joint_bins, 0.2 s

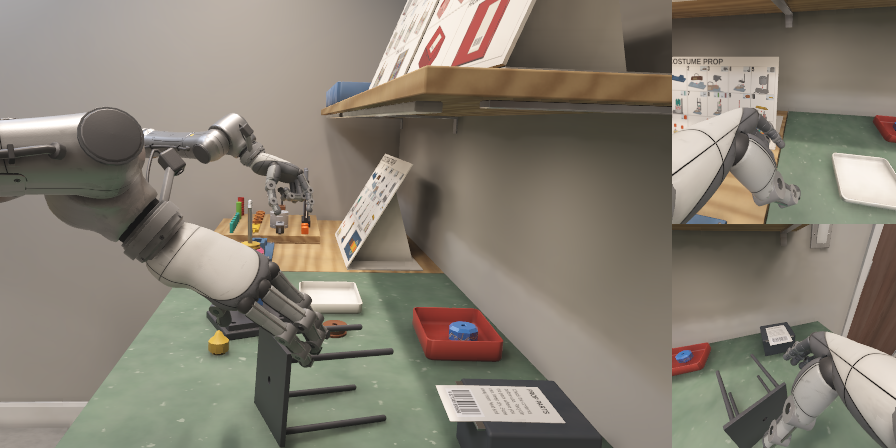R joints 103 123 -98 116 -101 49 -92, 513 -508 140, 47 36 -81, 60 -80 -1, 104, tips 9 -10 133, 25 112 134, 7 113 134, -11 114 131. L joints 87 65 -73 103 75 -50 84, 754 149 162, 7 -53 -84, -99 -12 0, 40, tips 12 -12 134, 16 -89 135, 7 -47 80, -11 -43 71. Torso joints 521. Base. Camera 352 -1077 360, 38 91 -18, 93 -38 3

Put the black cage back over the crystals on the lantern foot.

130 109 141 130 112 167 169 255 127 123 125 128 133 125 128 133 125 128 133 124 128 128 128 128 128 128 128 98 128 128 128 128 128 128 128 128 128 128 128 128 128 128 128 128
